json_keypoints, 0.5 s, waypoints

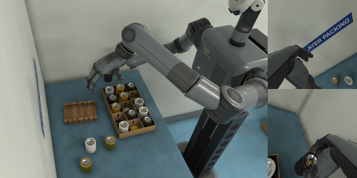R 431 -496 112, 1 -1 -100, 64 -77 1, 45, tips 17 16 124, 26 77 125, 6 78 124, -13 40 61. L 620 -19 534, 0 0 -100, -100 0 0, 96, tips 17 13 122, 29 -106 123, 6 -107 125, -18 -107 121. Base. Camera 841 611 1186, -34 -61 -71, -91 39 9
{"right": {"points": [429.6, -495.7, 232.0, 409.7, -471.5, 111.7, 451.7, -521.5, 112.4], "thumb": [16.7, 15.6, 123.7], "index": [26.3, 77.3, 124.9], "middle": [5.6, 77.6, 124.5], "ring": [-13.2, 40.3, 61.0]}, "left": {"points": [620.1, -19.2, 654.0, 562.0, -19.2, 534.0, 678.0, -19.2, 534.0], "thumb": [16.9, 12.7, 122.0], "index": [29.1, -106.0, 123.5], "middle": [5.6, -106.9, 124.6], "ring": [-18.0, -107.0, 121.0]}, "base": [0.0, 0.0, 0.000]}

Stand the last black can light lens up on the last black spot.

{"right": {"points": [440.4, -413.2, 284.8, 424.7, -394.6, 164.5, 457.7, -433.2, 165.0], "thumb": [18.3, 35.0, 120.1], "index": [25.3, 66.7, 123.5], "middle": [5.6, 68.0, 122.1], "ring": [-13.2, 40.9, 58.3]}, "left": {"points": [619.3, -19.5, 654.8, 561.3, -19.5, 534.8, 677.3, -19.5, 534.8]}, "base": [0.3, 0.0, 0.000]}
